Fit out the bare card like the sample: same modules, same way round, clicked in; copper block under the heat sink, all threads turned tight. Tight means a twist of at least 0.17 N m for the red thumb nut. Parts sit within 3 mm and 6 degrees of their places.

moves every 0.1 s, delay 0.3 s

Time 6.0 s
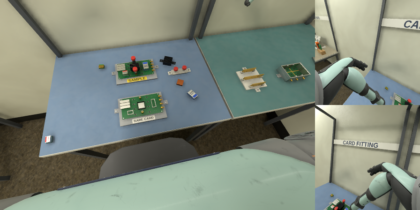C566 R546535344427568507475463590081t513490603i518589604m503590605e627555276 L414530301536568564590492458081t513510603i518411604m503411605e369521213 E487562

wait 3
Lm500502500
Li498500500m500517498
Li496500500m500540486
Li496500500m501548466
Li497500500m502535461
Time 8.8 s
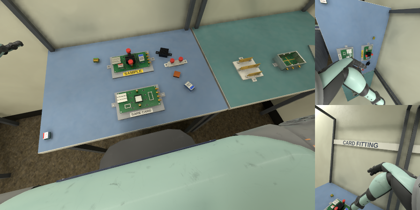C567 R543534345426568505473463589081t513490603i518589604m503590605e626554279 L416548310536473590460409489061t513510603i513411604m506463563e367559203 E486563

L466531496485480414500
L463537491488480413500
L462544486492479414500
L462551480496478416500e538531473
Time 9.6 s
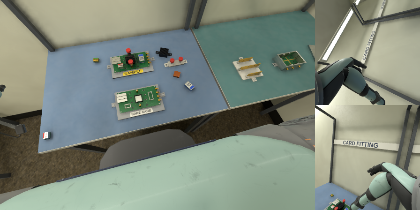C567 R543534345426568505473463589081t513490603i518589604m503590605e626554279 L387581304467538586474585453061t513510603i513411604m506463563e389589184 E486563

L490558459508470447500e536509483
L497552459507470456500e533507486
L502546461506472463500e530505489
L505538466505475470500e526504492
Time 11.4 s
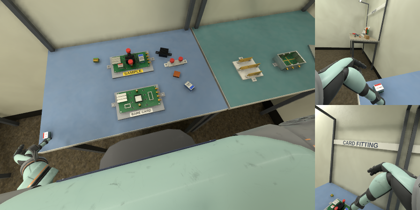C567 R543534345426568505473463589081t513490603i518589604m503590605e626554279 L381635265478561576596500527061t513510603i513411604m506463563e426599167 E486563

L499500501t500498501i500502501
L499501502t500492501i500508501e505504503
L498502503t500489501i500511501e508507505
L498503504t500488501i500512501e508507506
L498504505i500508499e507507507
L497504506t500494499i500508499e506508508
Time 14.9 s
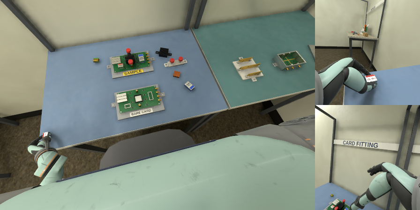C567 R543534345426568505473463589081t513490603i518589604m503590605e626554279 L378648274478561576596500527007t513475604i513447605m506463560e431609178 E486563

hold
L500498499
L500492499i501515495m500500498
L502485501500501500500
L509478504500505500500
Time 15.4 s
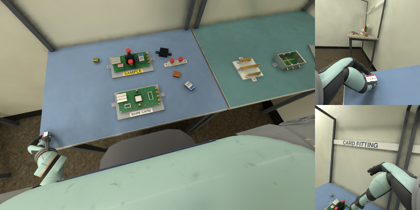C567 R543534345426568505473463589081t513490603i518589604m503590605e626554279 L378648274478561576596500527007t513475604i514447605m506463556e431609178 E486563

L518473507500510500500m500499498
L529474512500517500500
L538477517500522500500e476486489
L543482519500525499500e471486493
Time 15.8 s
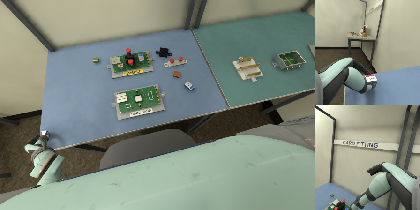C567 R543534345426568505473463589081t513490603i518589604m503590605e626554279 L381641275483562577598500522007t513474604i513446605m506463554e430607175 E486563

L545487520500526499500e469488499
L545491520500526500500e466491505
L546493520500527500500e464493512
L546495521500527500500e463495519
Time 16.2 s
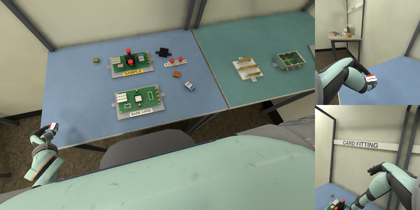C567 R543534345426567505473463589081t513490603i518589604m503590605e626554279 L397633282505562578600500494008t513475604i513446605m506462553e422603172 E486563

L546497522500527500500e462497527
L546499522500528499500
L546501521499527499500
L546503522499527500500
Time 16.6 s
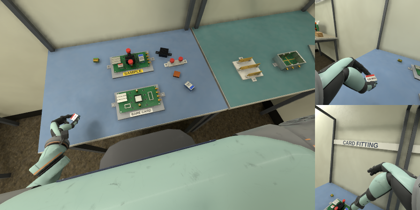C567 R543534345426568505473463589081t513490603i518589604m503590605e626554279 L421630292537563569588501452008t513474604i513446605m506462553e404601181 E486563

L547505522500527500500e471500554
L546508522500527500500
L544511521500526500500
L536514518500521500500
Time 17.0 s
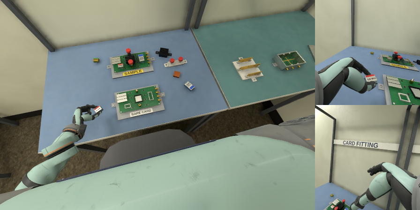C567 R543534345426568505473463589081t513490603i518589604m503590605e626554279 L440631300559563551565500424008t513475604i513446605m506462553e395602194 E486563

L526516513499515500500
L515514507499509500500
L506510502500505500500
L502505500
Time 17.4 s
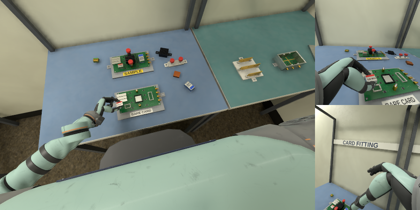C567 R543535345427568505473463589081t513490603i518589604m503590605e626554278 L461637308573563525532500405008t513474604i513446605m506462553e388602221 E486563

Li501506498
Lt499508503i498493503m499501510
Lt499507502i498494502
Lt500499500i500501500m500501507
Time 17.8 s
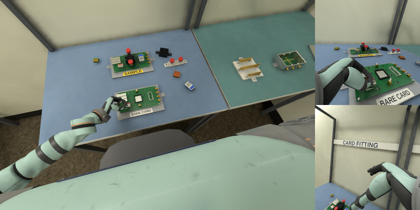C567 R543534345426568505473463589081t513490603i518589604m503590605e626554279 L464642309575564520526500403000t514465601i515456602m506462552e388602224 E486563

Lt499508502i499493501m500500502
Lt499515501i499486501m500500501
Lt499519501i499484501
Lt499513500
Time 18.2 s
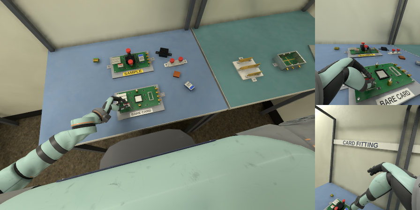C567 R543534345426568505473463589081t513490603i518589604m503590605e626554279 L464642309575564520526500403000t514469603i514453604m505463561e388602224 E486563

Lt500504500i500496500
Lt500499500
hold
hold
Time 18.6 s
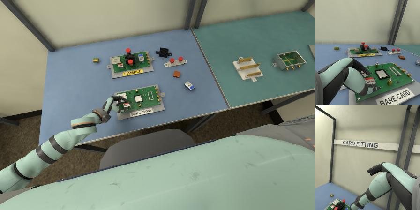C567 R543534345426568505473463589081t513490603i518589604m503590605e626554279 L464642309575564520526500403022t513485604i513438605m505463562e389602224 E486563

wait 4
L500499498499499502500
L500499498499498505500
L499500499499497507500
L499500499498496509500
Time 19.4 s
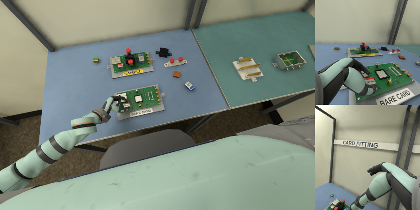C567 R543534345426568505473463589081t513490603i518589604m503590605e626554279 L464642309574564520526500403021t513484604i513438605m505463562e389602224 E486563

L500500499498497508500e504504504
L500501499499498506500
L499502499499499504500
L499503498499499502500
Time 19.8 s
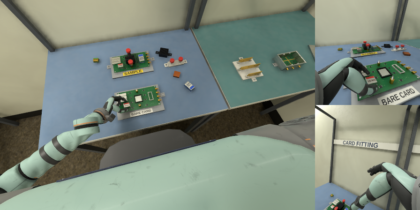C567 R543534345426568505473463589081t513490603i518589604m503590605e626554279 L464642309565573521531501405021t513484604i513438605m505463562e391605224 E486563

hold
hold
hold
hold
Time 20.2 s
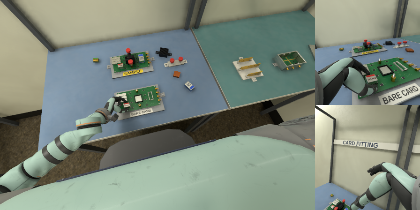C567 R543534345426568505473463589081t513490603i518589604m503590605e626554279 L464644309561576522532501405021t513484604i513438605m505463562e392605224 E486563

L500499500t500495500i500505500
Lt500489500i500510500
Lt500489500i500511500
Lt500494500i500507500
Lt500497499i500504499
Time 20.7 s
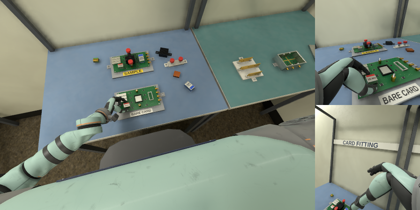C567 R543534345426568505473463589081t513490603i518589604m503590605e626554279 L464644309561576521532501405015t513480604i513441605m505463562e392606224 E486563

Lt501491497i502510497m500500497
Lt501486495i502515494
Li502514495
Lt501484495i502515495m500500497
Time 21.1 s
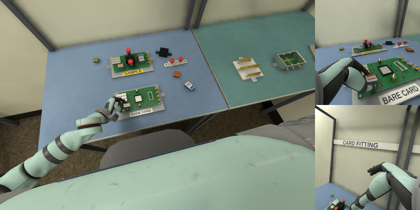C567 R543534345426568505473463589081t513490603i518589604m503590605e626554279 L464644309561576521532501405008t513476604i513446605m505463562e392605224 E486563

hold
Lm500500497
Lm500500497
hold
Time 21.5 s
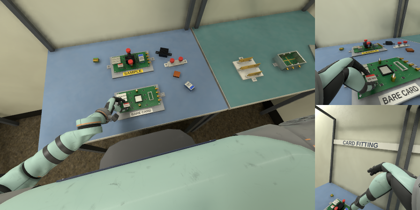C567 R543534345426568505473463589081t513490603i518589604m503590605e626554279 L464644309561576521532501405007t513475604i513447605m505463558e392606224 E486563

L500496499
L500493499501501498500m500500498
L499492499501502496500
L499495499502503493500
L499498500502504490500m500499499
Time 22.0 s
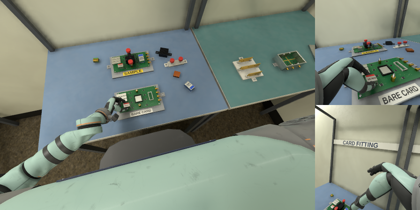C567 R543534345426568505473463589081t513490603i518589604m503590605e626554279 L464644309561576521532501405007t513475604i513447605m505463555e392605224 E486563

L499499500502504489500
L499499500502504491500
L500500499501503494500
hold
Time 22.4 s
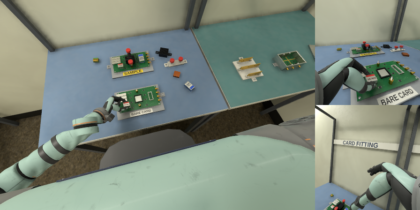C567 R543534345426568505473463589081t513490603i518589604m503590605e626554279 L464642309571567520527500404007t513475604i513447605m505463553e389602224 E486563

L499499499
hold
hold
hold
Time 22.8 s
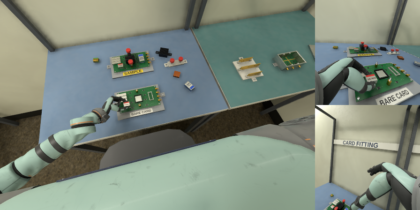C567 R543534345426568505473463589081t513490603i518589604m503590605e626554279 L464642309577562518524499403008t512475604i513447605m505462553e387601225 E486563

L500503500501501499500
L500507500501501498500
L500507499
L500506499
hold
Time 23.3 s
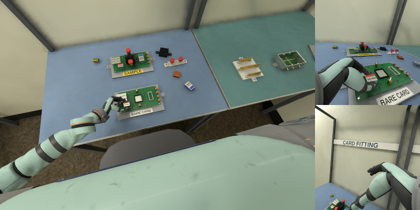C567 R543534345426568505473463589081t513490603i518589604m503590605e626554279 L464643309577561518523499403008t512475604i513447605m505462553e388601225 E486563

hold
L499501499500500500500
hold
L500500499
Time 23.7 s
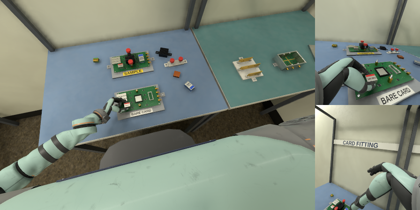C567 R543534345426568505473463589081t513490603i518589604m503590605e626554279 L464645310578560518523499403008t513475604i513447605m505462553e389602225 E486563

L500501499t502479493i504520492
L500504499t504464481i507535480m500500501
L500508499t508453464i511545462
L500512499500500500500t507453463
L500516499i509545461m500500499
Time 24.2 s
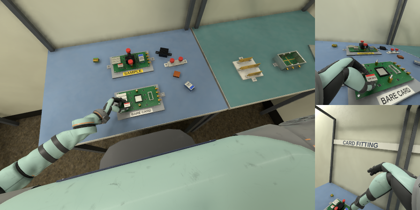C567 R543534345426568505473463589081t513490603i518589604m503590605e626554279 L464645310578560518523499403007t514474604i515447605m505462553e389602225 E486563

L500515500t505455465i510546462
L500513502
L499506503
L499499503
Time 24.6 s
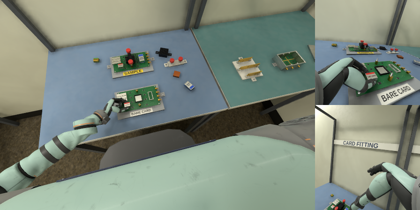C567 R543534345426567506473463589081t513490603i518589604m503590605e625554280 L464647310579558519522501403005t517471603i515445604m505462554e389603225 E486563

L499495503
L499492503
hold
L498494502
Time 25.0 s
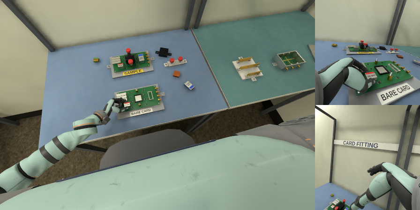C567 R543534345426567505473463589081t513490603i518589604m503590605e625554279 L464646309578560518523500403004t515470602i514444603m505462553e389603224 E486563

hold
hold
Lt504474487i505529488
Lt501500500i500501500
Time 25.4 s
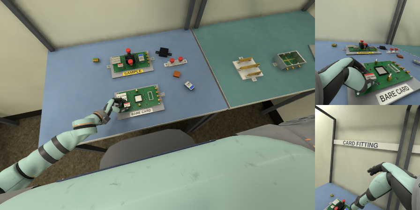C567 R543534345426568505473463589081t513490603i518589604m503590605e626554279 L465645309578560518523499403004t513470602i513443604m505462553e389603224 E486563

Lt500501500i500499500
L499495501t500500499i499497499
Lt501498499i500496500
Lt501499499i500496500
Lt501510500i500490501m500501504
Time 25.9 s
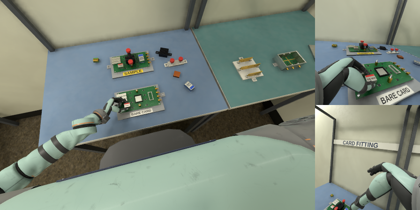C567 R543534345426568505473463589081t513490603i518589604m503590605e626554279 L464645309578560518523499403009t512475604i513443604m505462553e389602224 E486563

Lt501520500i500484501m500500505
Lt501527500i500480502m500500505
Lt500517501i500482501m500500505
Lt500507500i500486499m500500504
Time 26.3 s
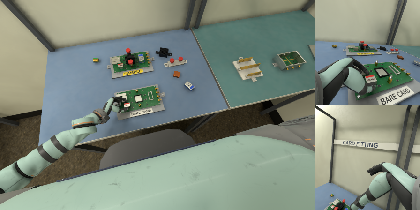C567 R543534345426568505473463589081t513490603i518589604m503590605e626554279 L464644310578560518523499403022t513483604i513434604m505463556e388602224 E486563

Li500490498m500501504
Li500490497
Lt500499500i500490497
Li500489497
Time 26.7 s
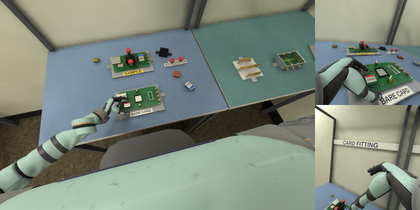C567 R543534345426568505473463589081t513490603i518589604m503590605e626554279 L464644309578560518523499403044t513499604i513422607m505463561e388602225 E486563

Li500489497
Li500488496
Li500488496
Li500487496
Li500503501
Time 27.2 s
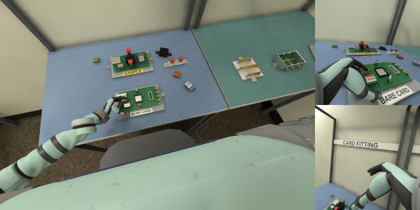C567 R543534345426568505473463589081t513490603i518589604m503590605e626554279 L464644309578560518523499403043t513498604i513421606m505464562e388602225 E486563

Li500509502
Li500512502
Li500509501
hold
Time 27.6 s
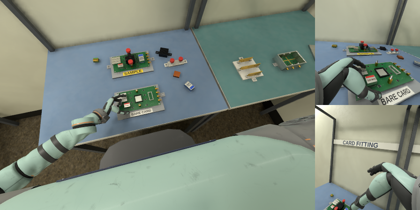C567 R543534345426568505473463589081t513490603i518589604m503590605e626554278 L464644309578560518523499403048t513498604i513412603m505464562e388602224 E486563

L500495499
L499487499e494493504
L497477499
L493468500500498500500
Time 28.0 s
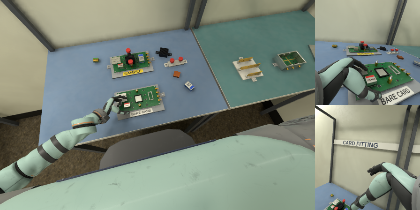C567 R543534345426568505473463589081t513490603i518589604m503590605e626554279 L464644309578560518523499403042t513498604i513423605m505464562e388602224 E486563

L485464501500495501500
L475464502500493501500
L466470503500491501500
L460477504500489502500
